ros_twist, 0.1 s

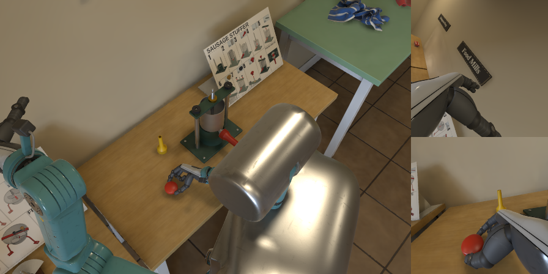R 413 -199 796, 48 64 -60, 79 -61 -1, 30, tips 15 13 124, 15 73 125, 7 44 64. L 541 131 1561, 64 -76 -11, -75 -65 14, 96, tips 15 12 123, 21 -106 124, 4 -106 125. Base. Camera 44 336 2048, 23 -52 -82, -92 -40 0

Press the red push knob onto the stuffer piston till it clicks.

right_twist: {linear: {x: -0.001, y: -0.005, z: 0.130}, angular: {x: 0.00, y: 0.00, z: 0.00}}
right_gripper: {position: 0.016}
right_thumb: {thumb_x: -0.003, thumb_y: 0.015, thumb_z: 0.000}
right_index: {index_x: 0.000, index_y: 0.000, index_z: 0.000}
right_middle: {middle_x: 0.000, middle_y: 0.000, middle_z: 0.000}
left_twist: {linear: {x: 0.000, y: 0.000, z: 0.000}, angular: {x: 0.00, y: 0.00, z: 0.00}}
left_gripper: {position: 0.096}
left_thumb: {thumb_x: 0.000, thumb_y: 0.000, thumb_z: 0.000}
left_index: {index_x: 0.000, index_y: 0.000, index_z: 0.000}
left_middle: {middle_x: 0.000, middle_y: 0.000, middle_z: 0.000}
cmd_vel: {linear: {x: 0.000, y: 0.000}, angular: {z: 0.00}}
